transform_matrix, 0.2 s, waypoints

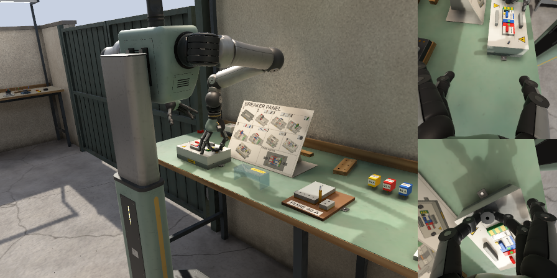R 306 -26 87, 0 0 -100, -88 48 0, 21, tips 0 -20 145, 23 78 145, 0 19 146, -23 78 145. L 399 337 154, -2 -69 -73, -100 5 -2, 123, tips 0 71 145, 23 -103 129, 0 -70 147, -23 -102 129. Base. Camera -753 -1122 603, 65 70 -29, 72 -69 -6
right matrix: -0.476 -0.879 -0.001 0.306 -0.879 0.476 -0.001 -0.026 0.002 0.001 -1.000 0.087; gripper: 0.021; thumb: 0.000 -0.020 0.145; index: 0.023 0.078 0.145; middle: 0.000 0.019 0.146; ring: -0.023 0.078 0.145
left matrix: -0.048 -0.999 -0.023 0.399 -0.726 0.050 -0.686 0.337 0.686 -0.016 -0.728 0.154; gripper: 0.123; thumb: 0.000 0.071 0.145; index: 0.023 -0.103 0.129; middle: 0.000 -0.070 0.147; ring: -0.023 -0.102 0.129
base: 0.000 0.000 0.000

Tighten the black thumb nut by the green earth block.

right matrix: -0.457 -0.889 -0.002 0.306 -0.889 0.457 -0.002 -0.027 0.003 0.001 -1.000 0.088; gripper: 0.007; thumb: 0.000 -0.017 0.144; index: 0.023 0.079 0.145; middle: 0.000 0.014 0.145
left matrix: -0.048 -0.999 -0.023 0.399 -0.726 0.050 -0.685 0.337 0.686 -0.016 -0.728 0.154; thumb: 0.000 0.072 0.146; index: 0.023 -0.102 0.129; middle: 0.000 -0.069 0.147
